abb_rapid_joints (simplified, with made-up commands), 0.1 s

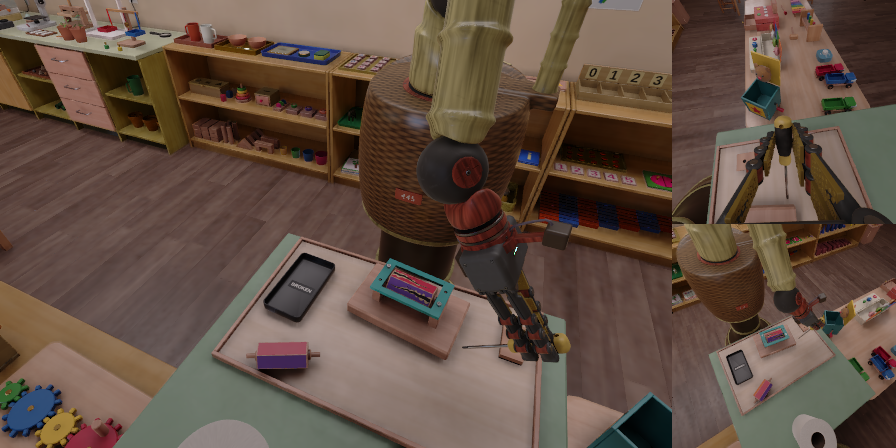R joints -15 -9 92 67 70 38 48, 463 282 850, 4 61 -79, 100 -6 1, 26. Torso joints 273. Camera 853 170 1312, -67 -36 -65, -47 88 0
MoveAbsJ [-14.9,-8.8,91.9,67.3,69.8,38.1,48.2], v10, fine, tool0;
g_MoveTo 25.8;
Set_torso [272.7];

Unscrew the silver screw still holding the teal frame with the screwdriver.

MoveAbsJ [-12.4,-7.5,92.9,67.6,73.3,39.9,42.9], v150, fine, tool0;
g_MoveTo 24.1;
Set_torso [271.5];
